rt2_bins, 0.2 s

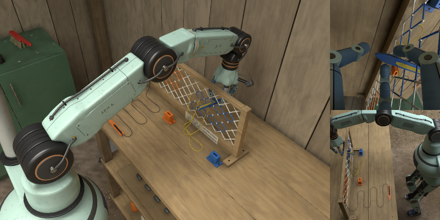R 646 4 985, -13 3 -99, -98 18 13, 40, tips 0 -36 147, 21 12 146, -21 12 147. Base. Camera -51 -576 1742, 44 59 -68, 80 -60 -1

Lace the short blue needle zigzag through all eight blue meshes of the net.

0 132 128 147 128 123 124 182 128 128 128 128 128 128 128 128 128 128 128 128
